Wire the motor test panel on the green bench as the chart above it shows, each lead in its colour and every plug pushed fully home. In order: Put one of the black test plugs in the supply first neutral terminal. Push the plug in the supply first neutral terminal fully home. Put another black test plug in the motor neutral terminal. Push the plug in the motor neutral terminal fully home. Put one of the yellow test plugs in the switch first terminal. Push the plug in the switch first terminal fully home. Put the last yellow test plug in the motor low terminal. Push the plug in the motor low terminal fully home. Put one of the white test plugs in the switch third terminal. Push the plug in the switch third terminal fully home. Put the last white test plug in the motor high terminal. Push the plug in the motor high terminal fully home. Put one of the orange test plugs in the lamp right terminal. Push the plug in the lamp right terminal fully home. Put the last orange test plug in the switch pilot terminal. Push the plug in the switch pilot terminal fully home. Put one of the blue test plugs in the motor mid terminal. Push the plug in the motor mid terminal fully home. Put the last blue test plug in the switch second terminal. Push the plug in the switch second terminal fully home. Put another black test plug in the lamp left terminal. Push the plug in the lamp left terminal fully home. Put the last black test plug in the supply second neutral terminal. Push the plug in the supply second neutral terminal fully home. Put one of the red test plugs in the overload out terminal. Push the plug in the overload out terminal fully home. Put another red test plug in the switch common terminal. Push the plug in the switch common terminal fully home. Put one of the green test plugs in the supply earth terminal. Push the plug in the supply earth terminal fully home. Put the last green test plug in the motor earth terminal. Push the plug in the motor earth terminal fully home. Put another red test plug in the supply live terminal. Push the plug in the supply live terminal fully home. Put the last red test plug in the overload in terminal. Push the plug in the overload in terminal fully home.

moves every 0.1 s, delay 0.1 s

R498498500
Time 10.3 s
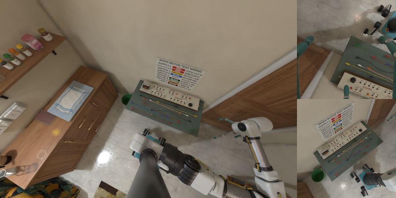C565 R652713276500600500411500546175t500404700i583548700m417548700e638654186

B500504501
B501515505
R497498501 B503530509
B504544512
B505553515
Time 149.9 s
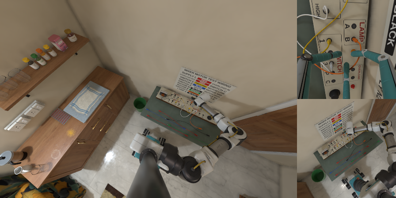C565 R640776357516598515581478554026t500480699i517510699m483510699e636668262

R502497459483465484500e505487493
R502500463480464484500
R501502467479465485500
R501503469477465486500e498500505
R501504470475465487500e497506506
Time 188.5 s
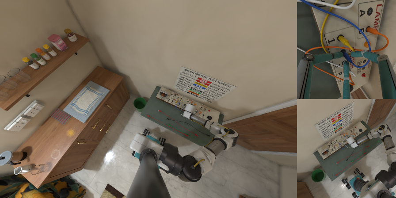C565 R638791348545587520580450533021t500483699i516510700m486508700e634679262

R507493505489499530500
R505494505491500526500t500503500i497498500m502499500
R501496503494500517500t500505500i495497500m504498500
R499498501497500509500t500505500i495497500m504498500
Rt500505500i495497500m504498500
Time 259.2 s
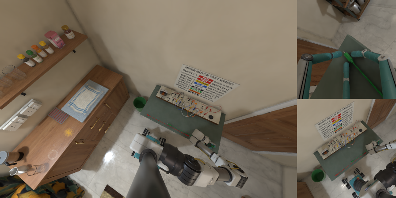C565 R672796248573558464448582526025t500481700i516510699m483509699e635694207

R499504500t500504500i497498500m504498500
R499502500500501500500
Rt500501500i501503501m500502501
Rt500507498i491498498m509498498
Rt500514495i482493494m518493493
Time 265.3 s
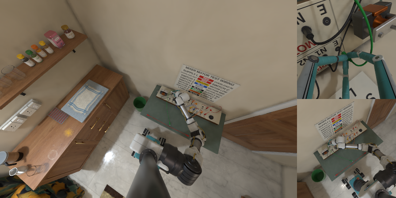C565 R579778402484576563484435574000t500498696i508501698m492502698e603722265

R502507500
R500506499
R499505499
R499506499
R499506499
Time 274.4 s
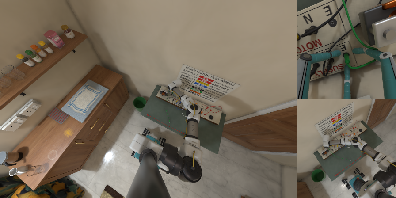C565 R579786403507599514478488597036t500478700i526509700m480513700e585682307

R498491499t500503500i497500500m502498500
R498489499i496500500
R498487499t500501500i495501500
R498489499i495501500
Ri496501500
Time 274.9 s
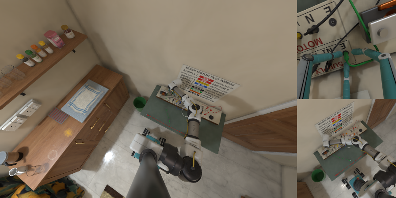C565 R579783403507599515477487597027t500482700i521508700m484509700e587680306

R499496499i497501500
Ri497501500
hold
hold
hold
R499500499500510502500t500502499i497498499m503498499
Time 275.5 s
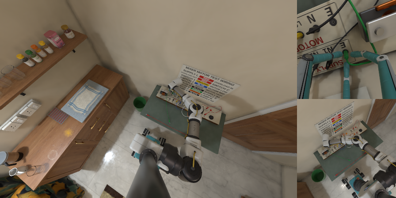C565 R579782403507599515477487597023t500482700i515509700m484509700e587679306

R499501499500520504500t500506498i492495497m508495497
R498502499500527505500t500502500i497498499m503498499
R499501499500527504500t500505499i493496498m507496498e489503504
R498501498500519503500t500501502i499499502m501500502
R499500499t500503501m497502502
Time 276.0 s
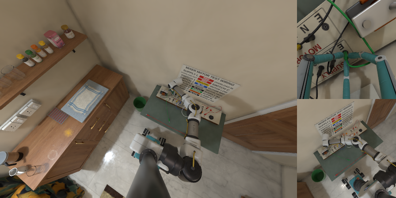C565 R579782403506599513505487599012t500486699i509506698m490506698e585680307

R499500499500503500500t500503501i504502501m497502501
Rt500506500i503502500
Rt500504498i495497498m505497498
Rt500511495i483490494m516491494
R499499499t500518492i474485489m525485489
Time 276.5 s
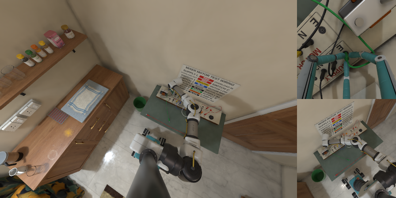C565 R579783403506599512514487598011t500490700i511506699m488507699e585680307

Rt500521491i472484486m527484487
hold
R499500499
R499501499m526485487
hold
R499502499
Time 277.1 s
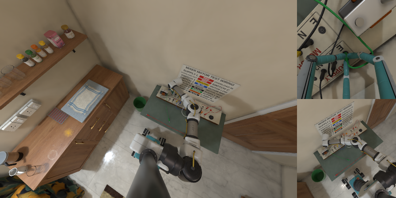C565 R579783403506599512514487598005t500492698i507504699m491505698e584680308

R499504499
R499505498
R498507498
R498509497
R498510497
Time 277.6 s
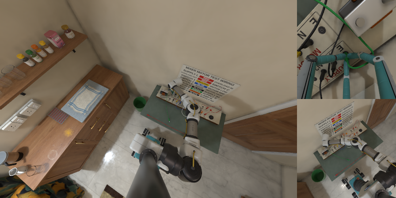C565 R579784404506599513514487598005t500492698i507504698m491505698e584681308

R498512497
R498513497
R498515497
R498515497
R499515498
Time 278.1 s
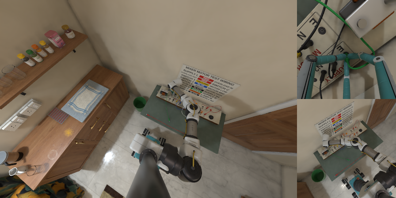C565 R580784405506599513514486598005t500493697i507505698m491506698e584682309

hold
hold
hold
R499508498
R499505499
R499502500
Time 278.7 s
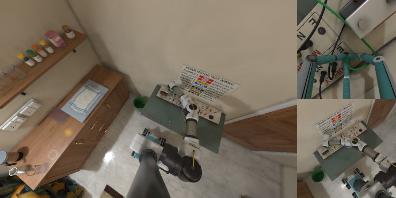C565 R580785405506599513514486598005t500493697i507505698m490506698e583682309

R499499500
R499498500
R499498500
hold
R499497499
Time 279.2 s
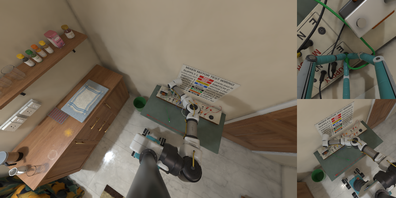C565 R579784403506599512514487598005t500492697i507505698m490505698e583682308

hold
hold
hold
R499496500
R499495500
hold
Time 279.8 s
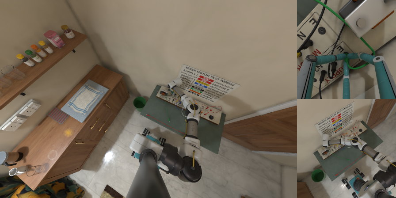C565 R579784403506599512514487598005t500492697i507505699m490505699e584681307

R499495499
R499495499
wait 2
R499494499
hold
R499494499
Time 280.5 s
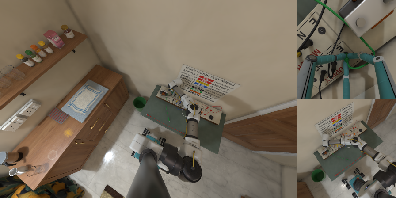C566 R579784403506599512514487598005t500492698i507504699m490505699e584681306

R499494499
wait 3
R499494499
R499492499
R499491499
R499491499
R498493498
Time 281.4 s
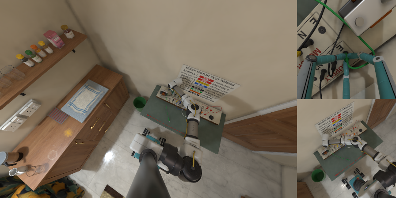C566 R579783403506599512514487598005t500492698i507504699m490505699e585680306

hold
R498503498
R498504498
R498506498
R498507499
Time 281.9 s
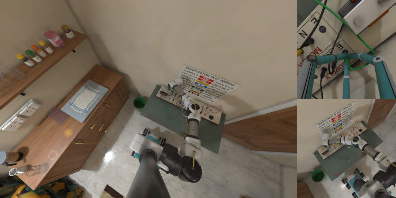C565 R579781403506599512514487598005t500493697i507505699m490505699e585680307

R499508498
R499509498
R499509497
R498511497
R499512497
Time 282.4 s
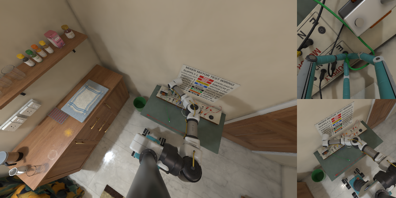C565 R579783404506599513514487598005t500493697i507505699m490506699e584681308

R499513497
R499514496
R498515497
R498511497
hold
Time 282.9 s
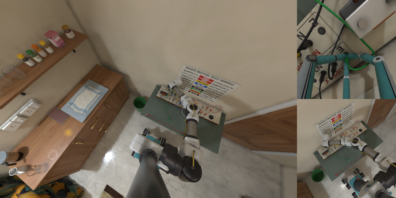C565 R580785404506599513514486598005t500493697i507505698m490506698e584683308

hold
R499508498
R499504499e495499503
R499500500
R499497499
R499495499
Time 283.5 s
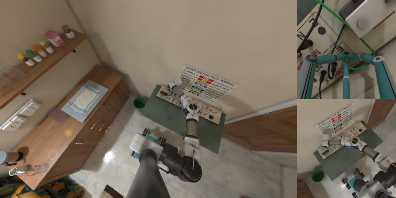C565 R579785404506599512514487598005t500493697i507505699m490505699e583682308

R499493499
R499491499
R499490499
R499488499
R499488499
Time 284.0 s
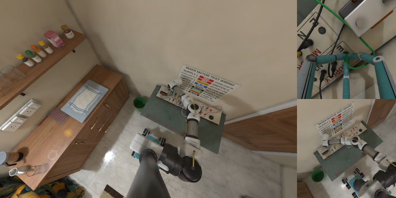C566 R579784402506599512514487598005t500492698i507505699m490505699e584680306

R498488499
R498491498
R498495498
R499496499
hold
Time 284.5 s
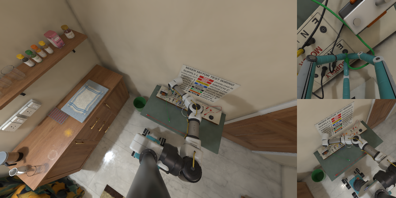C565 R579780403506599512514487598005t500493697i507505699m490505699e587678307

hold
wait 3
R498499498
hold
R499499498
hold
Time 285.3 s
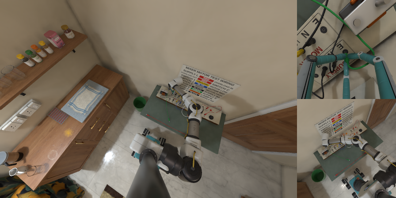C565 R579780403506599512514487598005t500493697i507505699m490505699e587678307

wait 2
R499500499
R499501500
R498502500
R498503500
R498503499
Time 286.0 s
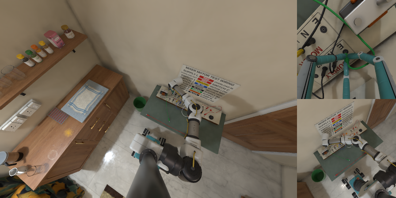C565 R579780403506599512514487598005t500493697i507505699m490505699e586679307

R499503499
R499502499
R499502499
hold
hold
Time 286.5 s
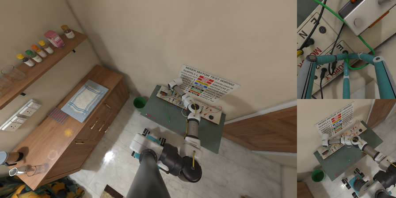C565 R579782403506599512514487598005t500493697i507505699m490505699e585680307

hold
R499503498i473483486m528484486
R499505498
R499507498
R499509498
R499509498
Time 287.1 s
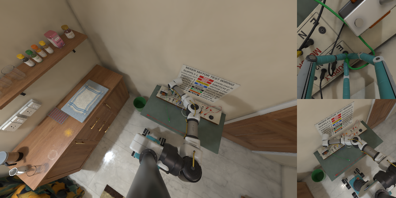C565 R579783403506599512514487598005t500493697i507505699m490505699e585681308

R499510497
R499511497
R499512497
R499513497
R498511497
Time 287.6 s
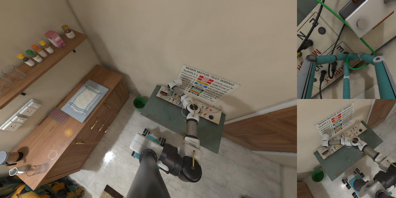C565 R579785404506599513514487598005t500493697i507505699m490506699e584682308

hold
hold
R499505498t500516494i476484488m525485488
R499500499t500505498i489492494m513493494
R499499499t500492502i505501500m498501500
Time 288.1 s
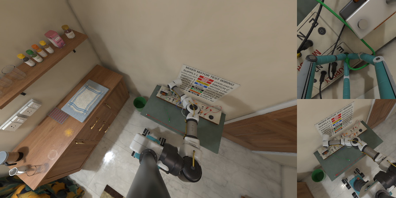C565 R579785404506599513514486598005t500493697i507505699m490506699e584682308

R499498499t500488502i510504501m493504501
R498489498t500488502i511505501m492505501
R498476497t500493501e513484500
R498460495t500499500m498501500e523473498
R497448492499500500500t500501500i503502501e526467496
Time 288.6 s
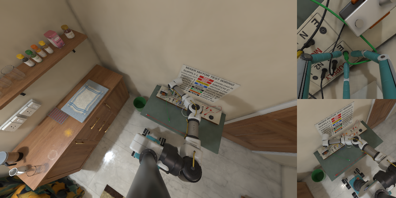C565 R579780403506599512514487598027t500479699i517509699m482510699e586680307

R495435486496499500500i502502501e524461497
R493429478491498500500i500500501m501500500e517458498
R489435463485497499500i498499500
R485449448481496499500
R483473439476495499500
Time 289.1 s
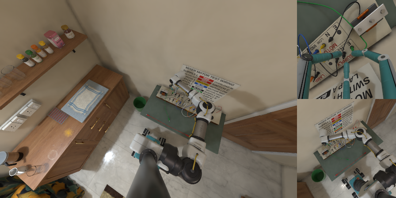C565 R576753392507600502511498599027t500481699i518510700m483510699e597662305

R483494436472495500500e492497504
R483513438469494500500e479510511
R483524441467494501500
R483533443467494501500
R484538445468495502500
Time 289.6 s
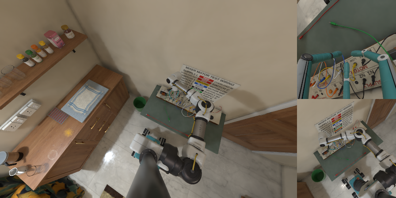C565 R570754363508592461503539592026t500481699i517510700m483510699e594661307

R485543445469495502500e457544510
R485547445472496502500e457543507
R485550446476496502500e461545502
R487551448480497502500e467547495
R489549454485498501500
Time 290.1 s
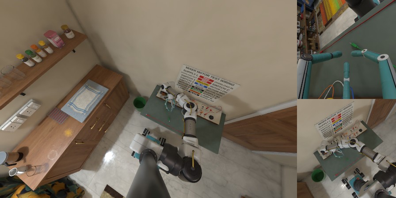C565 R564773336509567426495574567026t500481699i517510700m483510699e578679310

R491545463490499501500
R493538474495499500500
R495530484
R497517492
hold
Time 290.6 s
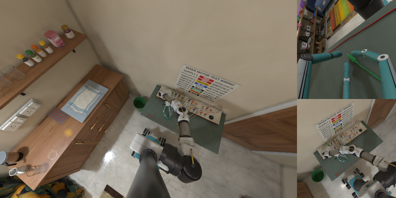C565 R561790323510557419493582557026t500481699i517510700m483510699e569696306

R499501499
R499500499500500500500
hold
hold
hold
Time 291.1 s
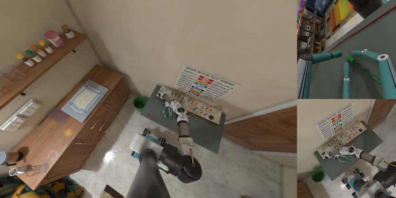C565 R561791322510558419493582557026t500481699i517510700m483510699e567698306

R500503498500496500500
R501508498500493500500
R501512498500493500500
R500511499t500502500i498499499m502499500
R500510499t500505498i492496497m506496498
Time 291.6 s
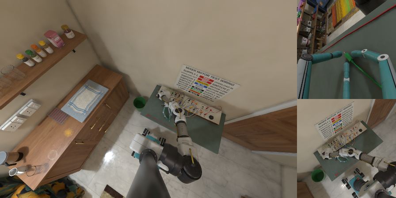C565 R562795322515557419489582556026t500481699i517510700m483510699e563700305

R499507499t500501500i497499500m501499500
R498504498t500503501i497498501m503498501
Ri499500502
R499501497t500504500i499501501m503501501
Rt500505498i493499498m507500498
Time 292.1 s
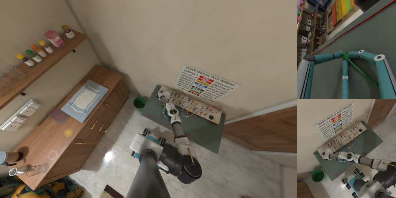C565 R562797323515558420489582556014t500485700i511504699m487504699e553704304

Rt500502500i499503501m502503501
Rt500502501i500504501m501504501
Rt500503501m500504501
Rt500505500
Rt500506500i500503501
Rt500504499i495500499m506500499
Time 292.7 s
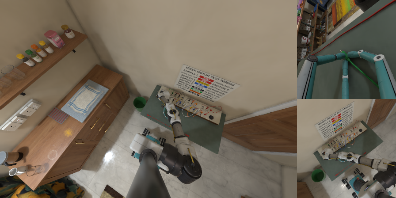C565 R562797323516557420489582556009t500491700i511503699m488503699e553704304

Rt500511495i484494494m516494494
Rt500519490i474488488m526489488
Rt500521490i472487487m528488487
Ri475491489m525491489
R499496499t500518493m526491489
R499491499
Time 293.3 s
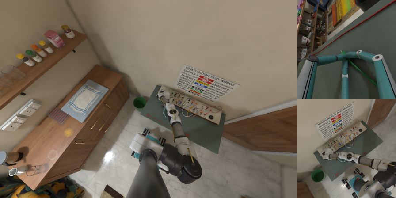C565 R562797323516557420489582556001t500495698i508500698m491500698e553704304

R500482500t500517493i474490488e539477508
R500473501501500500500t500514494i473488487m527488487
R501463507505500502500
R502455513511500505500t500515493i475488487m525488487
R505449522518500509500
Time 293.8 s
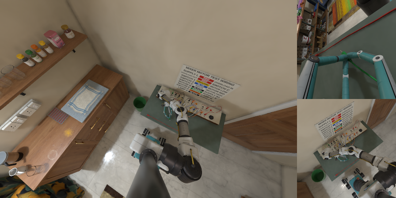C565 R562790324516559421488581558000t500498697i508502698m491502698e569694307

R506447527524499512500e571437492
R507450531529498514500
R507455531533497515500
R507462530536497515500
R507467529537496515500
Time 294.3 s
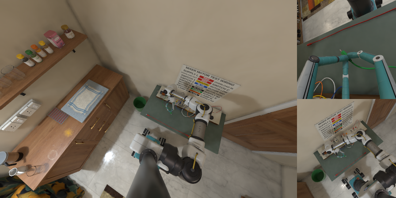C565 R565770338506586449475551582000t500500696i508503698m491502698e601668302

R507472529538496515500
R507475531539495514500
R507478533539495513500e546501444
R507482536539495512500e538511446
R508487542537496511500e528520454
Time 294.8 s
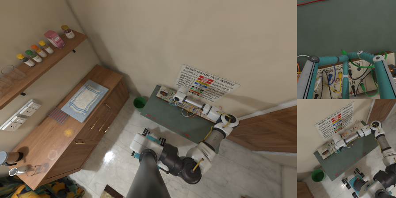C565 R567759356487599505463490593000t500500696i508503698m491502698e626660280

R509495547535496510500e519531461
R509511549532497508500e508540474
R507528545527497507500e499549483
R503543530518498504500e492548493
R499549514
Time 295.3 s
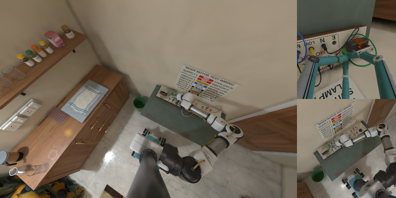C565 R569758380472581551463442572000t500500696i508503698m491502698e633673266

R497546502
R496536497
R498522497
hold
hold
